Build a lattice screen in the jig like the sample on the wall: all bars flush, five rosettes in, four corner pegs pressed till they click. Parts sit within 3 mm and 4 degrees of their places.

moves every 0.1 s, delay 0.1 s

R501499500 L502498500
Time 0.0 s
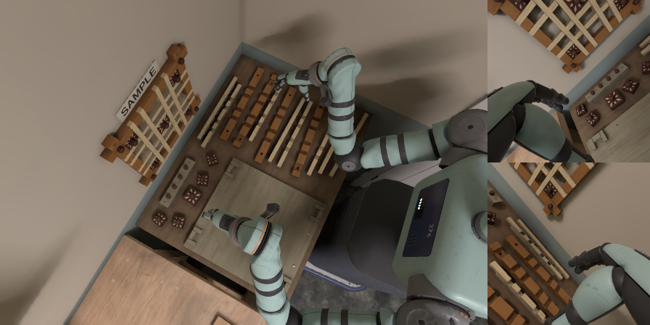C573 R542706367500600500409500542080t513490603i518589604m503590605e586718319 L492702271500600500591500458081t513510603i518411604m503410605e529706207

Re502503506
R502498500e505506513
Re507508517
Re507507516
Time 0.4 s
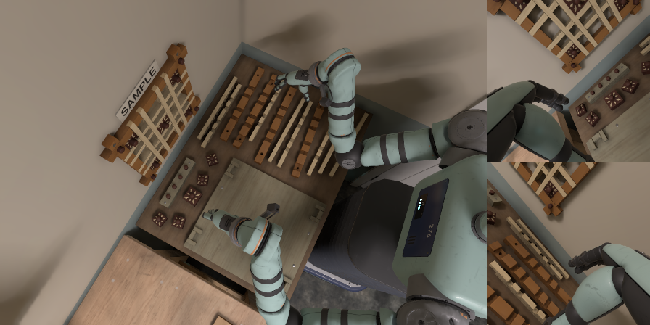C573 R542706367500600500409500542080t513490603i518589604m503590605e587719321 L492702271500600500591500458081t513510603i518411604m503410605e529706207

hold
hold
hold
B500502499
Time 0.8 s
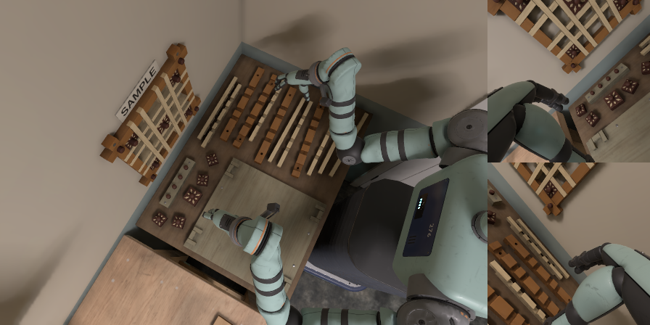C573 R542706367500600500409500542080t513490603i518589604m503590605e588720325 L492702271500600500591500458081t513510603i518411604m503410605e529706207

B502511497
B505524494
B507537491
B509547489
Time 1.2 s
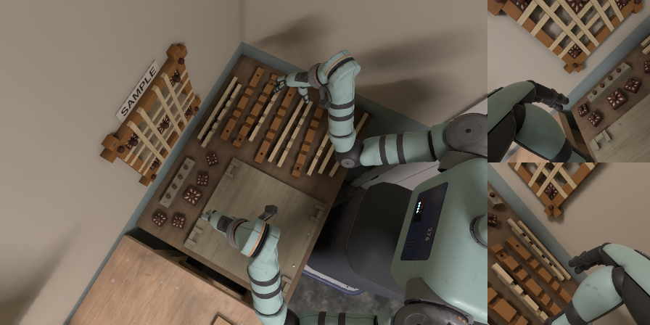C573 R540707364500600499410500543080t513490603i518589604m503590605e586720321 L489701268500600499590500457081t513510603i518411604m503410605e526706204

B510554487
B511557486
L502498501 B511556486
B509551487
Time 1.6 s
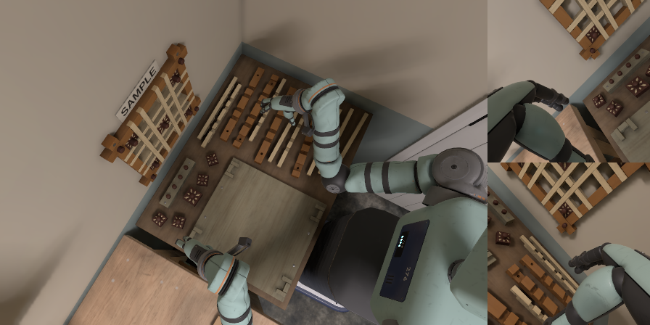C573 R529706345500600500411500546080t513490603i518589604m503590605e575720304 L473702252500600500589500454081t513510603i518411604m503410605e510706189

B507542489
B506530492
B503516496
hold
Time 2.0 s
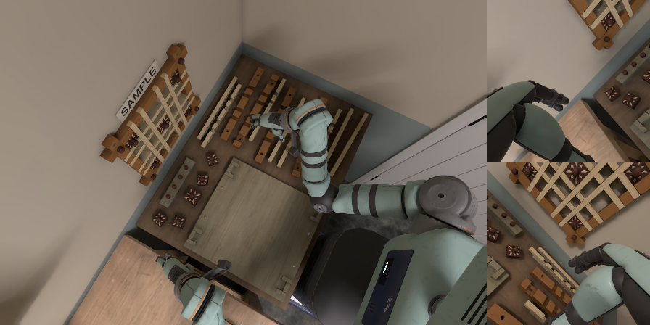C573 R521706334501600501413500549080t513490603i518589604m503590605e565720290 L463702242501600501587500451081t513510603i518411604m503410605e497706178

hold
hold
hold
hold
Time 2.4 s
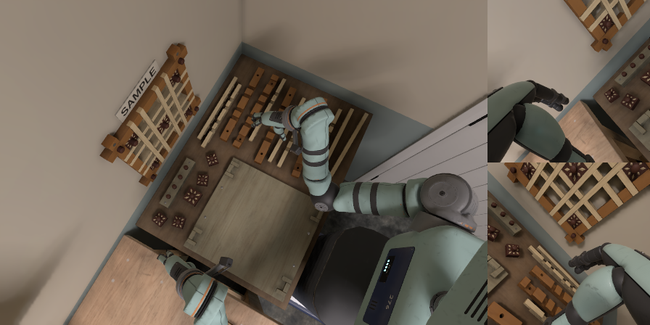C573 R523706336500600500413500549080t513490603i518589604m503590605e565720289 L465702244500600500587500451081t513510603i518411604m503410605e496706177

hold
hold
hold
hold
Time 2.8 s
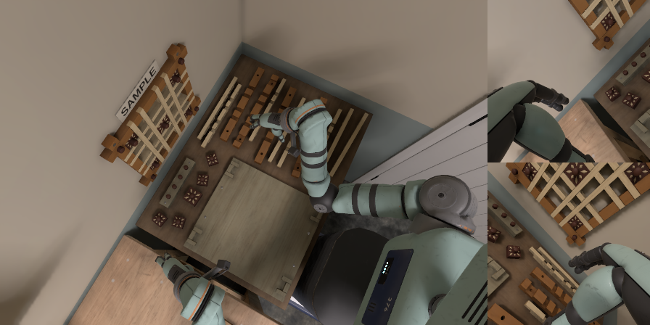C573 R522706335500600500413500549080t513490603i518589604m503590605e565720289 L464702243500600500587500451081t513510603i518411604m503410605e496706177

R501498501
R498494502501500502500
R494488504503500505500
R489483506506499507500e509502527
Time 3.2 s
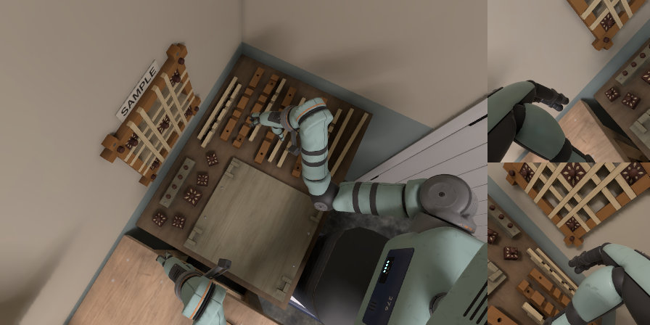C573 R521705336498600501413498549080t513490603i518589604m503590605e565720290 L464702243500600500587500451081t513510603i518411604m503410605e496706177

R485479507508498509500e514502538
R483478507508497510500e518500545
R481481505508495510500e524498550
R481489501508493509500e531494554
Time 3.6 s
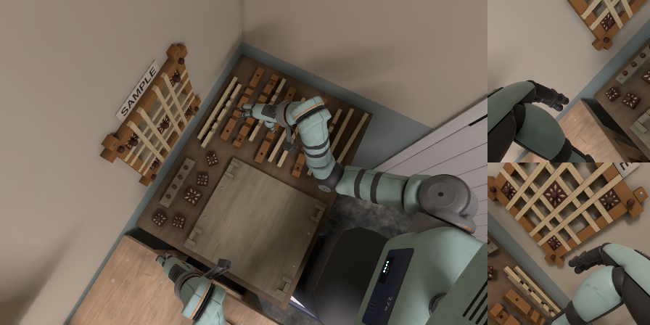C573 R513696340486598513413481545080t513490603i518589604m503590605e570720304 L464702243500600500587500451081t513510603i518411604m503410605e496706177

R483500499506492506500e538490557
R487516501503492502500e543485556
R494530505500493499500e547480552
R503543510498494496500e551475547
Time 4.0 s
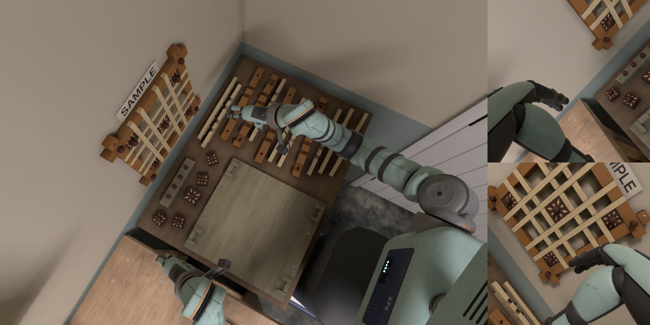C573 R506698340479596520410473534080t513490603i518589604m503590605e585716328 L464702243500600500587500451081t513510603i518411604m503410605e496706177

R514551517495497494500e552471541
R526555525492501492500e552468534
R535552531491504492500e548466526
R540546534491507493500e544466519
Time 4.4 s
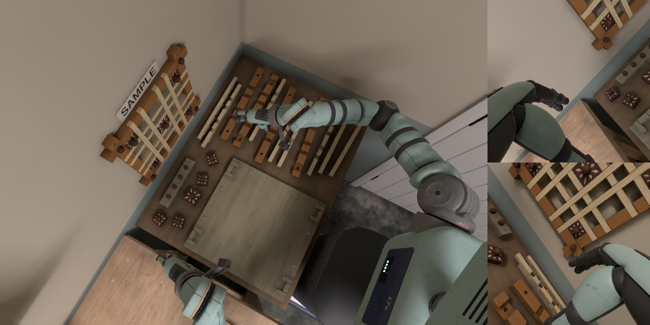C573 R513723349489599512407486534080t513490603i518589604m503590605e608704345 L464702243500600500587500451081t513510603i518411604m503410605e496706177

R542538533492508494500e537469513
R539529529494509495500e529474508
R532520523495508496500e521479505
R522511515497505497500e513487502
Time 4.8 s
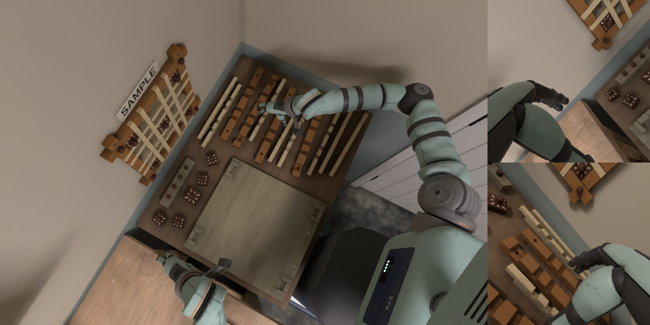C573 R531739362498600502411497546080t513490603i518589604m503590605e625690351 L464702244500600500587500451081t513510603i518411604m503410605e496706177

R512504507e506494501
R504500501500501500500
hold
R500497499500500500500
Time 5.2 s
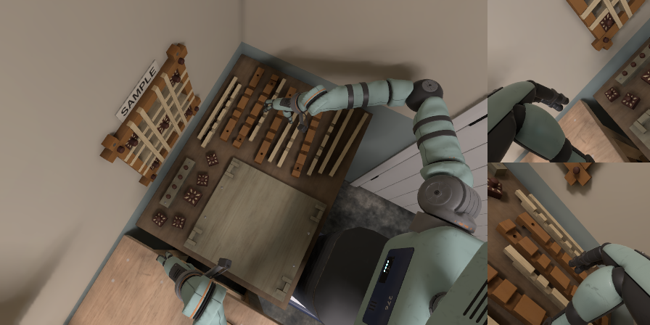C573 R535742365500600500413500549080t513490603i518589604m503590605e629686352 L464702244500600500587500451081t513510603i518411604m503410605e496706177

hold
Le498494495
Le492481483
Le488470475
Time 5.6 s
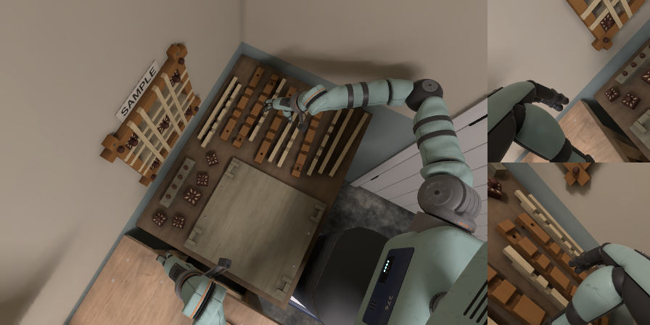C573 R535741365500600500413500549080t513490603i518589604m503590605e629686352 L464702244500600500587500451081t513510603i518411604m503410605e496705176

Le489466475
Le491464477
Le494465480
Le497477489
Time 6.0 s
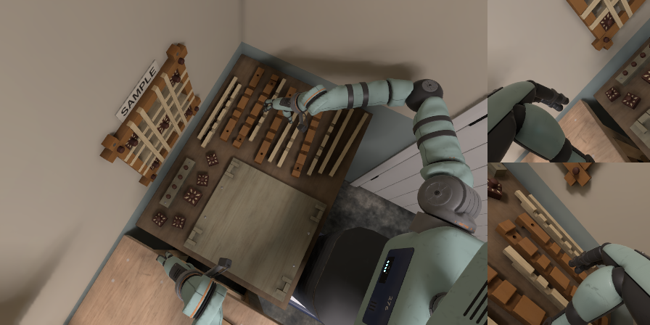C573 R535741365500600500413500549080t513490603i518589604m503590605e629686352 L464702244500600500587500451081t513510603i518411604m503410605e491691165

hold
hold
hold
R495504504t500501500i500499500m500499500 L496507492t500499500i500501500m500501500
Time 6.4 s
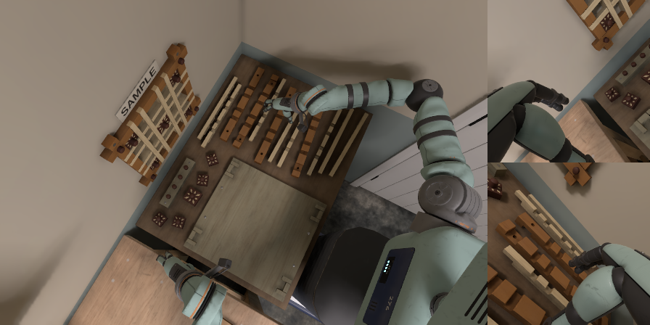C573 R535741365500600500413500549080t513490603i518589604m503590605e629686352 L464702244500600500587500451081t513510603i518411604m503410605e490685162

R488510511t500506501i500494501m500493500 L491516485t500494501i500506501m500507500
R480518519t500511501i500489501m500488500 L485526477t500489501i500511501m500512500
R473525526500500500500t500515501i500486501m500488500 L480533470t500485501i500514501m500512500
R471527528t500513500i500488500m500488500 L479536467t500487500i500512500m500512500
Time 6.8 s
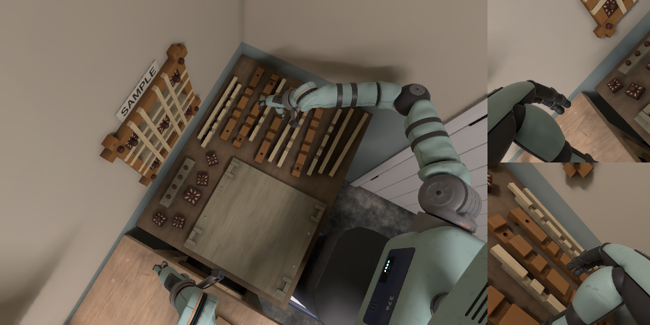C573 R528748372500600499413500549070t513498604i518580605m503581605e623691351 L459711236500600500587500451070t513502605i518420605m503419605e492690156

R474526525t500512500i500489500m500488500 L479537467t500489500i500511500m500512500
R483520517t500512500i500489500m500488500 L479537468t500488500i500511500m500512500
R492512509t500506500i500495500m500495500 L480536468t500487500i500512500m500512500
R498505503t500504500i500495500m500495500 L481536468t500496500i500502500m500501500
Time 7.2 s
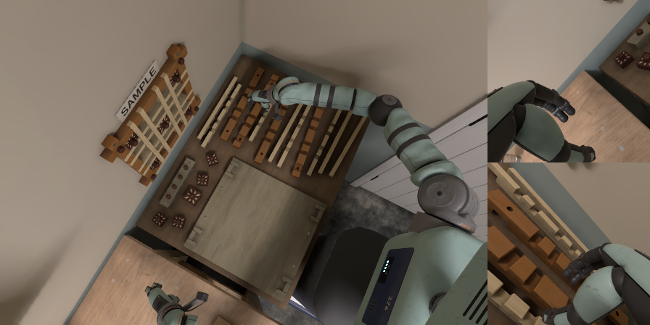C573 R519759382500600499413501549040t513513605i518566606m504566605e608699347 L448728223501600500587499451040t513487605i518435606m504434605e498698145

Rt500502500m500498500 L481535469t501484497i500510498m500505499
Rt501515497i500488498m500494499 L485529475t500498500i500504500m500505500
Rt500502500i500497500m500499500 L489520483t500494499i500507499m500504499
Rt500498500i500502500 L494509491t501482494i499514496m500508498
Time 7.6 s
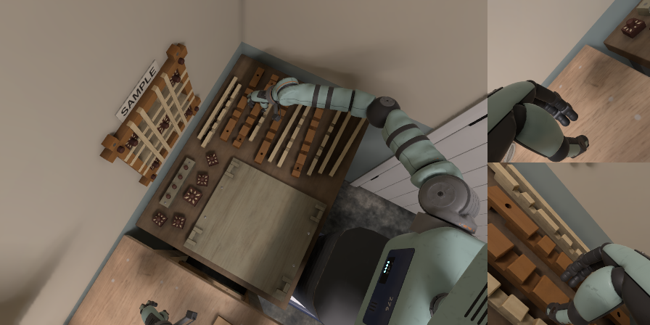C573 R518760382500600500413500549026t513521604i518558605m504562605e606699346 L440743211501600500587500451023t513477604i518443605m504440605e504703139

Rm500501500 Lt500499500i500501500m500501500
Lt499507501i500495501
L502498500t499512503i501491502
hold
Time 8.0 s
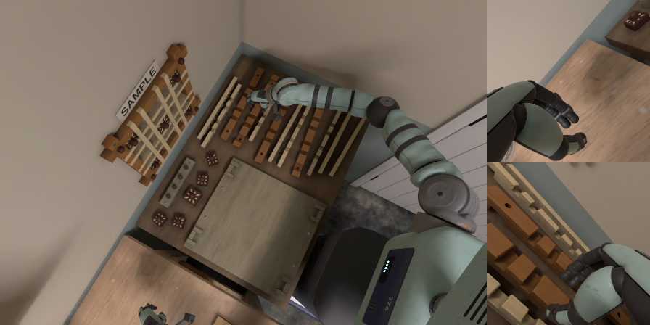C573 R518760382500600500413500549033t513516604i518562605m504563605e606700346 L439744209500600500587500451019t513475603i517445605m504442605e504703138

hold
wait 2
R501498499
R502497499 L502497499
R502497499
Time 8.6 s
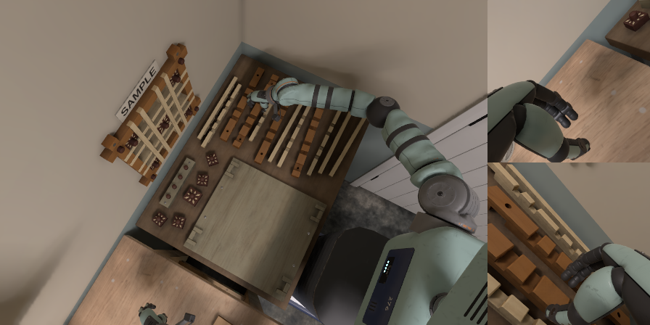C573 R518760382500600500413500549034t513516604i518562605m504563605e606700346 L439744209500600500587500451025t512480604i518442605m504442605e504703138

hold
hold
R501505500
R501511500
R501512500 L501498500
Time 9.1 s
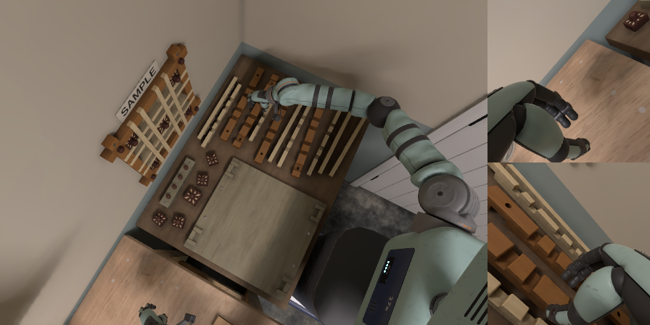C573 R519761382500600500413500549034t513516604i518562605m504563605e606700346 L440744209500600500587500451025t512480604i518442605m504442605e505703138

R501511500t500503500i500497500m500498500
R501507499t500505500i500495500m500496500
Ri500498500m500496500
Rt500504500i500501500m500496500
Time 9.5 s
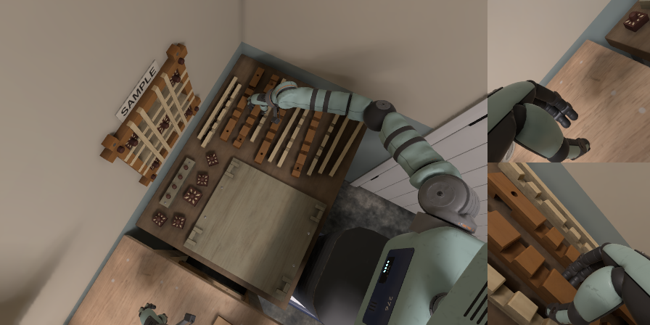C573 R519766383500600500413500549030t513518604i518560605m504561605e605702345 L440744209500600500587500451025t512480604i518442605m504442605e504703138

Rt500504500m500495500
Rt500502500i500497500m500499500
Rt500508498i500492499m500498499
Rt501515496i500488497m500495498
Rt501516495m500494498
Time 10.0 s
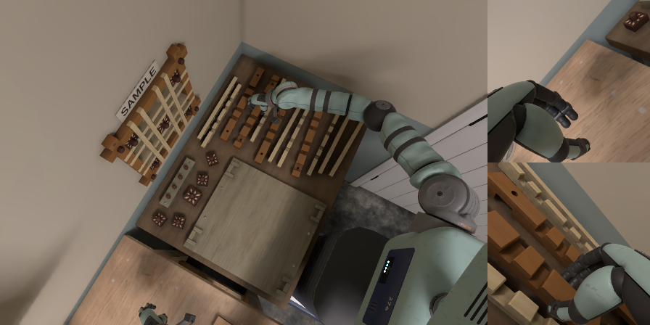C573 R519766382500600500413500549025t513521604i518559605m504559605e605702345 L440744209500600500587500451025t512480604i518442605m504442605e505703138

R501495499t501517495i499488497m500493498
R501490499i499489497
R501483497500499501500
R502478493500497500500
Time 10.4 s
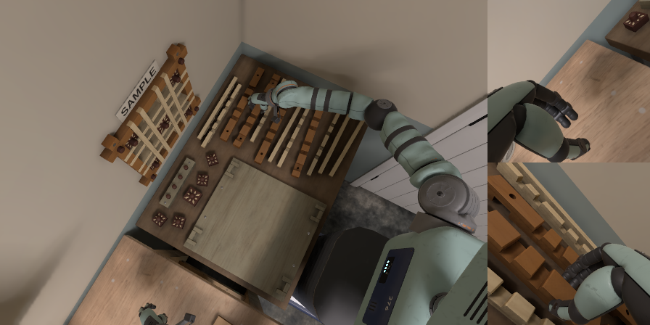C573 R519764382500600500413500549023t513522604i517557605m503558605e606702345 L440744209500600500587500451025t512480604i518442605m504442605e504703138

R504476487500493500500
R504477479500488500500
R506481472500484500500
R507486467499482500500
